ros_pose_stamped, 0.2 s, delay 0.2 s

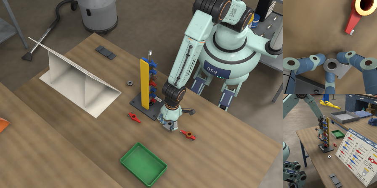R 442 -54 20, 0 0 -100, 99 -13 0, 24, tips 0 -17 145, 19 11 146, -18 11 146. Base. Camera 1076 217 1171, -49 -33 -80, -53 85 -2
pose: {position: {x: 0.4421, y: -0.0537, z: 0.0200}, orientation: {x: -0.752, y: -0.659, z: -0.001, w: 0.000}}
gripper: {position: 0.0242}
thumb: {thumb_x: 0.0000, thumb_y: -0.0174, thumb_z: 0.1451}
index: {index_x: 0.0187, index_y: 0.0110, index_z: 0.1463}
middle: {middle_x: -0.0181, middle_y: 0.0110, middle_z: 0.1461}
base: {forward: 0.0000, left: 0.0000, turn_left: 0.000}

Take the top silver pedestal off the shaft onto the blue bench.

pose: {position: {x: 0.4418, y: -0.0538, z: 0.0170}, orientation: {x: -0.749, y: -0.662, z: -0.001, w: 0.000}}
gripper: {position: 0.0231}
thumb: {thumb_x: 0.0000, thumb_y: -0.0187, thumb_z: 0.1452}
index: {index_x: 0.0198, index_y: 0.0122, index_z: 0.1463}
middle: {middle_x: -0.0191, middle_y: 0.0112, middle_z: 0.1460}
base: {forward: -0.0002, left: 0.0001, turn_left: 0.000}
